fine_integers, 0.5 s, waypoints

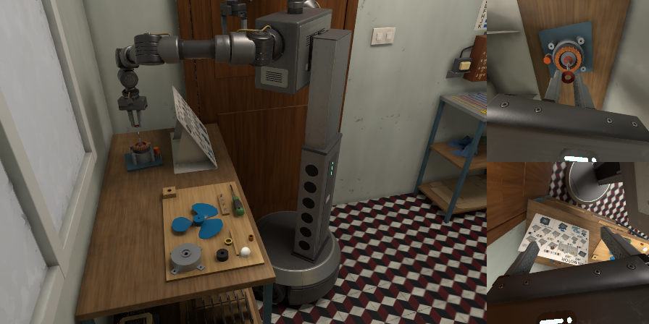R 312 44 533, -1 0 -100, -97 24 1, 110. L 589 424 193, 0 0 -100, 87 50 0, 22. Base. Camera -556 1379 842, 45 -73 -52, -85 -52 -2
31154,4436,53316,19296,-24655,-41,11000,58930,42407,19283,-15753,-27145,60,2231,0,0,0

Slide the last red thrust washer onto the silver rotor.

31075,4494,53369,19296,-24665,-44,11000,59037,42413,17797,-15769,-27192,-9,1912,3,2,3
